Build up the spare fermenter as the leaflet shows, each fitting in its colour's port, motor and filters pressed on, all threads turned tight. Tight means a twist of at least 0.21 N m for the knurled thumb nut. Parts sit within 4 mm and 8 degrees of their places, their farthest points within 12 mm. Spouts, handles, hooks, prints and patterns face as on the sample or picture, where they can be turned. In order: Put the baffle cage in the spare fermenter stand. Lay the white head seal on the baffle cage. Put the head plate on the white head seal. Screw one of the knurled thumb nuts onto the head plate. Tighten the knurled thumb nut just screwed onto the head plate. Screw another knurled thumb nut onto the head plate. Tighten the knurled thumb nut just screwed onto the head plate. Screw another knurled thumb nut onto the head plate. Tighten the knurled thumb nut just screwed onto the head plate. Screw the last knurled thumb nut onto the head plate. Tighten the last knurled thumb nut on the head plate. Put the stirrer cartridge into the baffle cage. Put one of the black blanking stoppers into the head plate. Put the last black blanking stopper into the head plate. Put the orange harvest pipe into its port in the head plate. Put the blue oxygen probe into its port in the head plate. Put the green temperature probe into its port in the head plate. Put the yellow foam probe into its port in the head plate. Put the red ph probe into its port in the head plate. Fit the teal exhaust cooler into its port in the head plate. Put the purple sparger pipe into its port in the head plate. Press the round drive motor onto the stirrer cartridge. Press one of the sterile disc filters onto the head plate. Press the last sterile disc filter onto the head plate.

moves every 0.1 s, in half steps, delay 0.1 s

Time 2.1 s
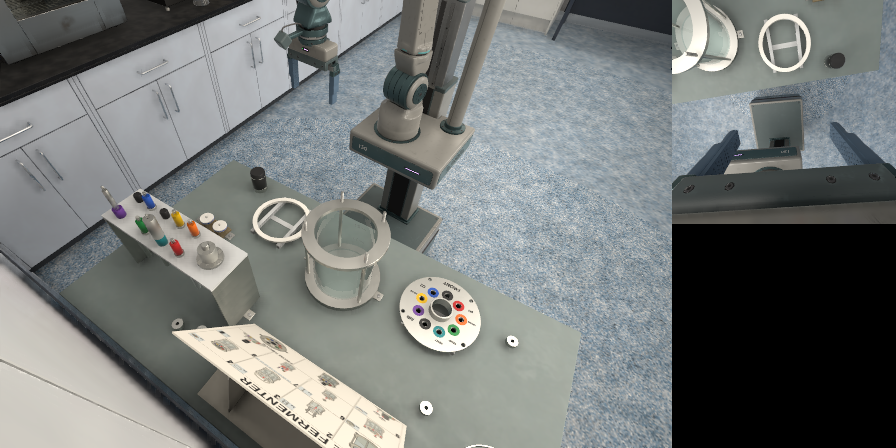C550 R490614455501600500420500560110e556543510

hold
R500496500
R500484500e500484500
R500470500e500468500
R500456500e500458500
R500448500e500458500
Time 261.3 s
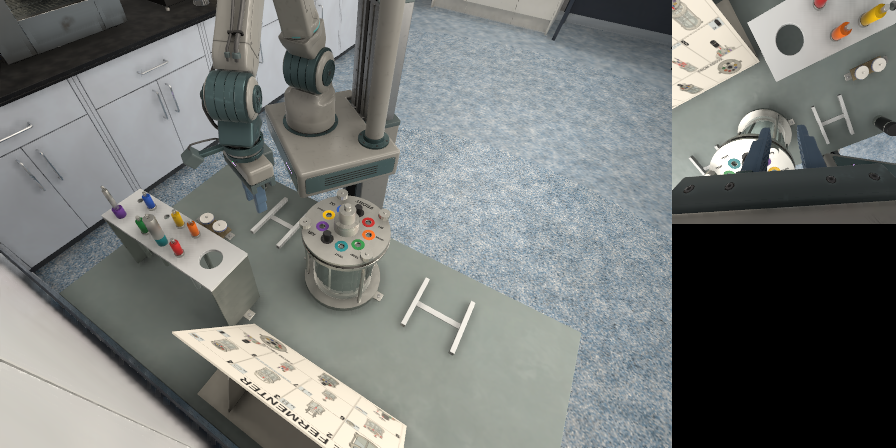C550 R461627373501600501440500580032e472519444

R385492506500498502500
R385496506
R391504506
R419542505
R451580503500500500500
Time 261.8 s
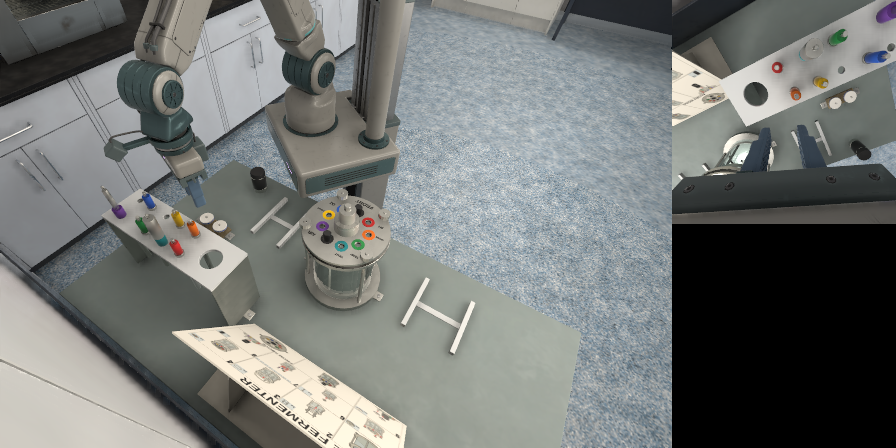C550 R432626374500600501439500579032e461522443

R480598500
R494592499
R500576500
R502556502
R502530500
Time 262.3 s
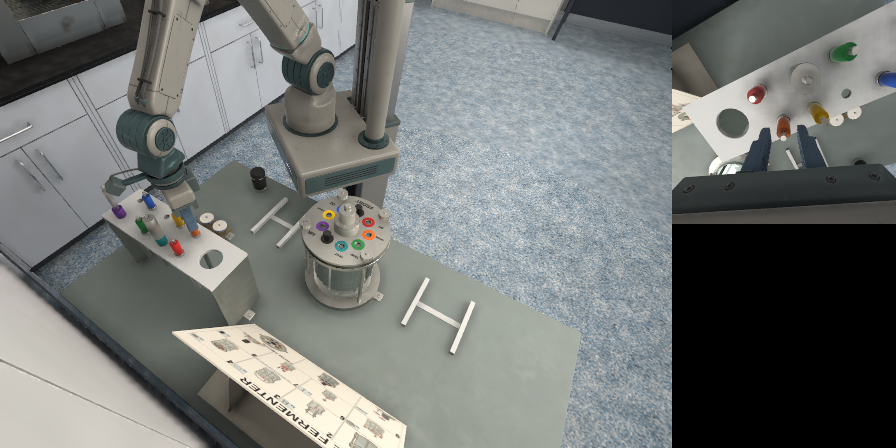C550 R425648375500600501439500579032e452530433

R502510500
hold
hold
R500500500500500500469
hold
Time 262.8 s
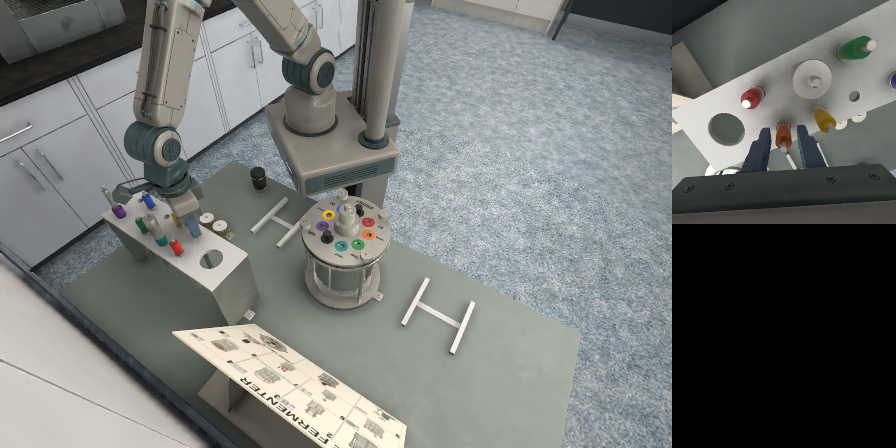C550 R425652375500600501439500579032e451532431

hold
hold
R500494500
R500470500
R500442500
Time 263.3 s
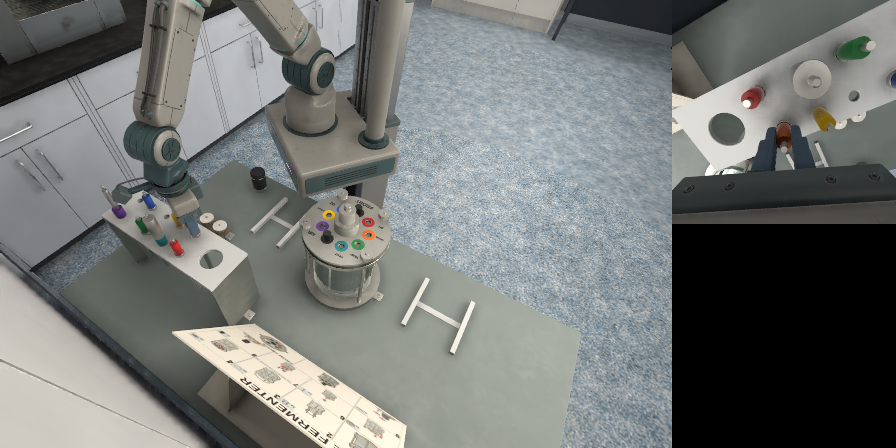C550 R425651375500600501439499579017e451531432

R500420500
R500410500
R500404500
R500404500
R500406502
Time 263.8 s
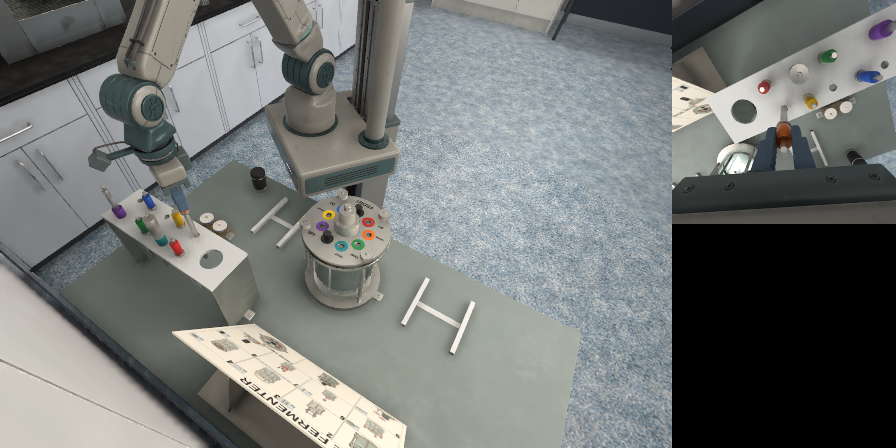C550 R425629375500600501439500579017e457525440

R500406500
R500402500
R504398500
R520400498500502500500
R543406495500504500500
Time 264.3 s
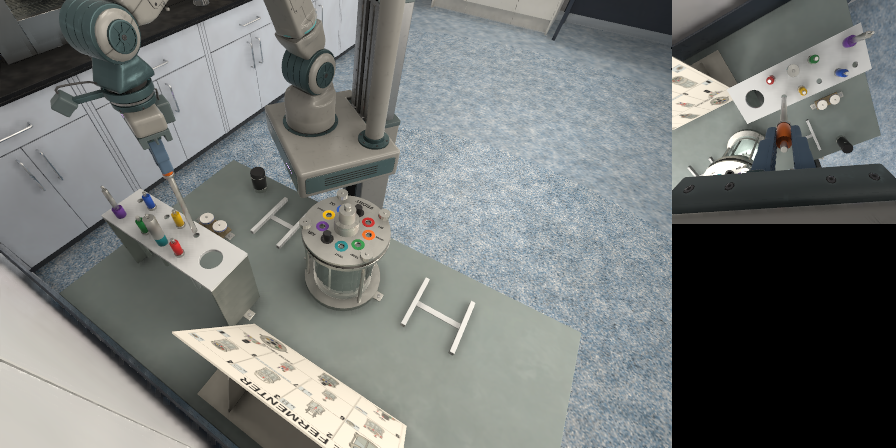C550 R426603375500600501439500580017e464520448

R574430490500508500500
R598456488500510500500
R612474488500512500500
R614478486500512500500
R612480488500512500500
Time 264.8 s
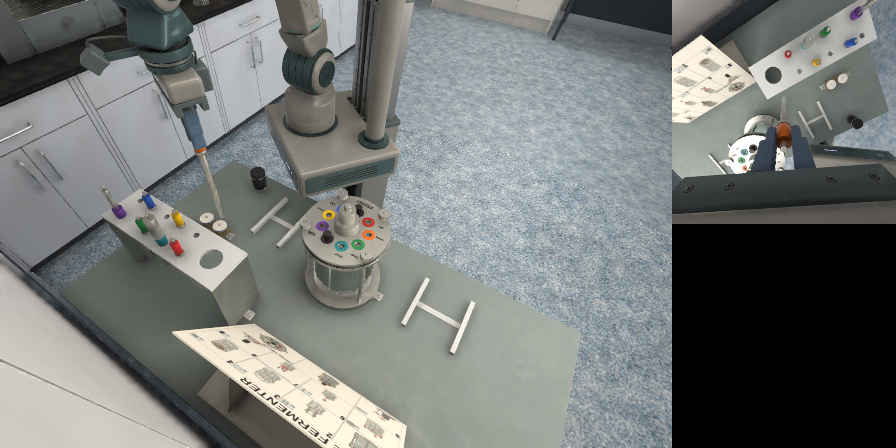C550 R448589372500600500446499584017e473516454

R612480488500512498500
R614480488500512498500
R614480486500512500500
R612480486500512500500
R612480486500514500500
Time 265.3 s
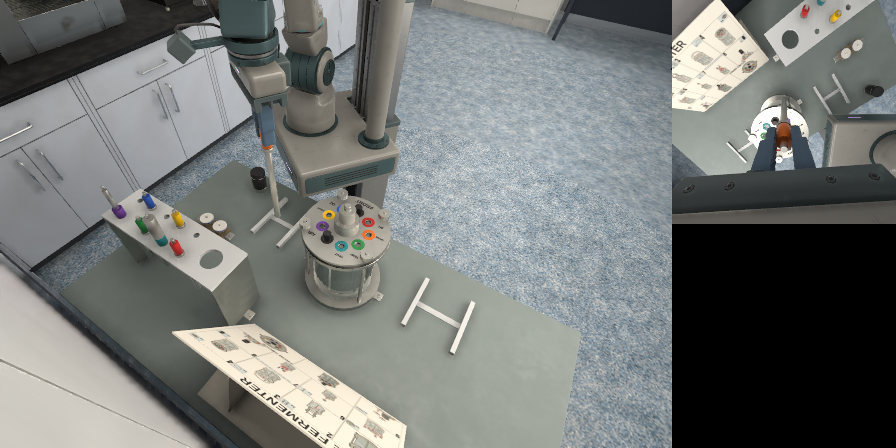C550 R478584368499600501456499590017e480515455

R612480488500514500500
R614480490500512500500
R613488500500512498500
R611500512500512498500
R599520531500510500500
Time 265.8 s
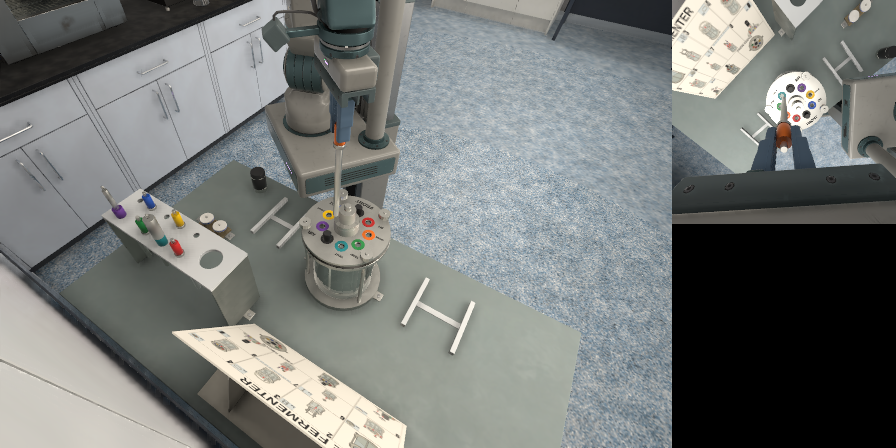C550 R507580367499600501467499594017e484516451

R586542543500510500500
R556572536
R528592521
R507586507
R500564502
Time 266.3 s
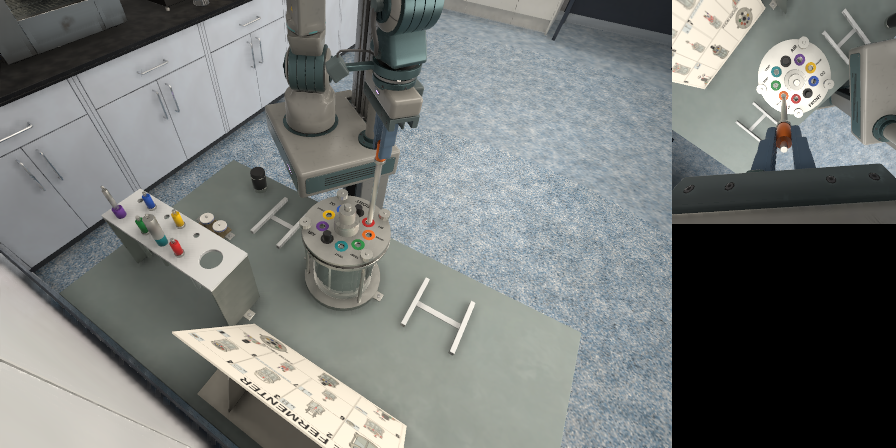C550 R523597374499600501472498596017e488516451

R498532502
R498510500
hold
hold
R500500500
R500504500
